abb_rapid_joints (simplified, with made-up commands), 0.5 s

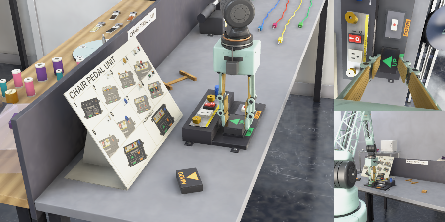R joints -24 37 119 1 24 -66, 629 274 53, 0 0 -100, -100 0 0, 54. Torso joints 98. Camera 274 1689 864, 33 -82 -47, -94 -35 -6
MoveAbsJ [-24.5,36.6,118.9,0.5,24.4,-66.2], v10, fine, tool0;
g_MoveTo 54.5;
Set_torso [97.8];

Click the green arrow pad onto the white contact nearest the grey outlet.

MoveAbsJ [-24.6,36.8,119.0,0.2,24.1,-65.9], v10, fine, tool0;
g_MoveTo 44.8;
Set_torso [96.7];
